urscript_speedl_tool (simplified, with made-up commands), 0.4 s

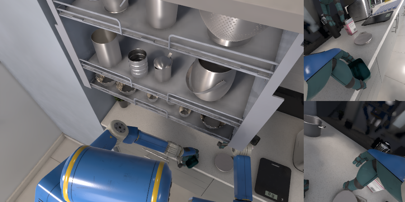R 346 1115 492, -24 97 10, 37 0 93, 67, tips 15 5 124, 21 87 125, 4 88 125. L 175 1245 422, 14 96 -23, -86 0 -52, 75, tips 15 -3 125, 20 -93 126, 4 -94 125. Base. Camera 1264, -4 82 57, 100 4 0

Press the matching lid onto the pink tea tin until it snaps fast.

right: speedl(in_tool([0.016, -0.013, -0.006, -0.10, 0.30, -0.19]), a=5)
right: rq_move(0)
right: set_thumb([0.000, -0.025, -0.003])
right: set_index([0.000, 0.027, 0.000])
right: set_middle([0.000, 0.027, 0.000])
left: speedl(in_tool([-0.016, -0.060, -0.106, -0.02, 0.52, -0.23]), a=5)
left: rq_move(95)
left: set_thumb([0.000, 0.000, 0.000])
left: set_index([0.000, 0.000, 0.000])
left: set_middle([0.000, 0.000, 0.000])
set_base([0.000, 0.000, 0.000])
